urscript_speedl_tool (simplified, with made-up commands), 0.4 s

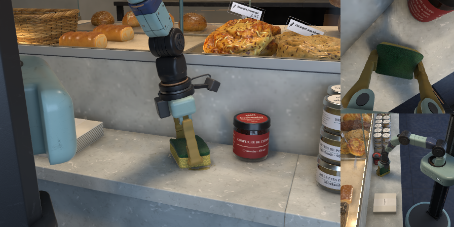R 30 341 765, 17 98 4, 22 0 -97, 85. Camera 362, -1 33 95, 100 2 0

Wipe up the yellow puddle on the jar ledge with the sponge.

speedl(in_tool([-0.089, -0.005, -0.016, 0.00, 0.00, 0.00]), a=5)
rq_move(41)
